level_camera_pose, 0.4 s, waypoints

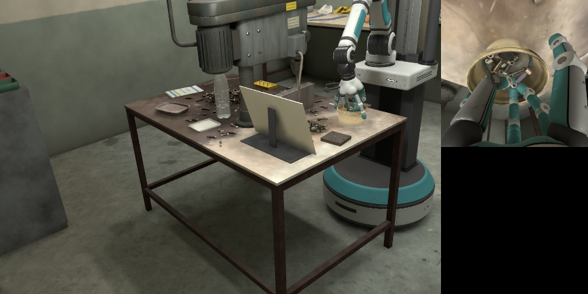R 532 662 1700, 24 97 7, 88 -24 41, 6, tips 0 -11 146, 89 -29 145, 6 9 146, -8 8 146, -89 -29 145. Base. Camera 728, -4 42 91, 100 9 0
R633665675524597507588476541006t500500500i500500500m500500500r500500500l500500500 B500500500

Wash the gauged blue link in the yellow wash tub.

R630658674500600500591500542000t499513492i500499500m493490493r508490493 B501501500
